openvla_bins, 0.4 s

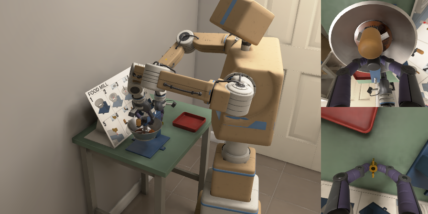R -5 88 1835, -1 88 48, -26 46 -85, 11, tips 0 -17 143, 0 11 142. L -68 68 1606, 16 69 71, -86 -25 44, 22, tips 0 19 145, 0 -19 146. Base. Camera 964, 1 -88 -48

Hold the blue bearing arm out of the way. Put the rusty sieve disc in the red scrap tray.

128 128 128 128 128 128 86 128 115 133 128 144 134 128 128 128 128 128 128 13 128 127 128 128 128 128 128 128 128
